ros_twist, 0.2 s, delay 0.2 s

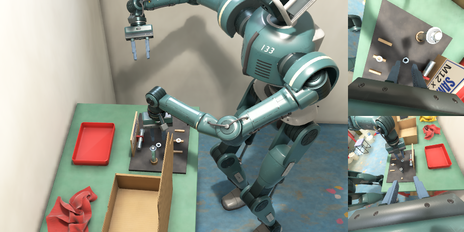R 419 -342 251, 25 71 -66, 93 -36 -4, 40. L 483 -73 67, 4 4 -100, 94 -34 2, 30. Base. Camera 919 1006 1413, -29 -62 -73, -89 45 -2

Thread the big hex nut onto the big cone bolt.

right_twist: {linear: {x: 0.000, y: 0.000, z: 0.000}, angular: {x: 0.00, y: 0.00, z: 0.00}}
right_gripper: {position: 0.040}
left_twist: {linear: {x: 0.001, y: 0.002, z: -0.025}, angular: {x: -0.03, y: 0.02, z: 0.02}}
left_gripper: {position: 0.030}
cmd_vel: {linear: {x: 0.000, y: 0.000}, angular: {z: 0.00}}
